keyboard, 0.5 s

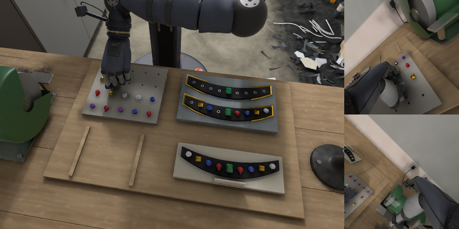R -327 243 410, 0 100 0, 0 0 -100, 96, tips 15 -12 123, 21 106 124, 4 106 125, -13 107 122, -28 104 102. L -167 562 431, -1 100 -5, 15 5 99, 2, tips 18 -34 106, 18 -58 108, 6 -44 72, -10 -40 64, -22 -39 58. Camera 585, 0 87 50, 100 0 0

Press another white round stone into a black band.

L> d25 r35 s8 i1 x2 thumb 0 -1 0 middle 0 0 -4 ring 0 0 -3 little 1 -1 -2
